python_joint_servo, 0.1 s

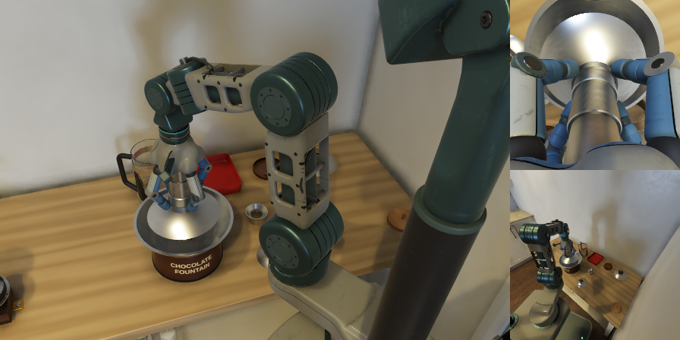R joints -16 0 1 117 0 62 10, 517 136 200, 0 0 -100, 99 12 0, 59, tips 0 -39 157, 39 0 157, 0 40 157, -39 0 157. Torso joints 592. Camera -186 433 914, 62 -44 -65, -56 -83 2
arm.servo_j([-0.285, -0.006, 0.020, 2.042, 0.000, 1.078, 0.167])
arm.gripper.move(0.059)
arm.move_thumb(0.000, -0.039, 0.157)
arm.move_index(0.039, 0.000, 0.157)
arm.move_middle(0.000, 0.040, 0.157)
arm.move_ring(-0.039, 0.000, 0.157)
torso.move(0.592)

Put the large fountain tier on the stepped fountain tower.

arm.gripper.move(0.075)
arm.move_thumb(0.000, -0.048, 0.157)
arm.move_index(0.046, 0.000, 0.157)
arm.move_middle(0.000, 0.047, 0.157)
arm.move_ring(-0.046, 0.000, 0.157)
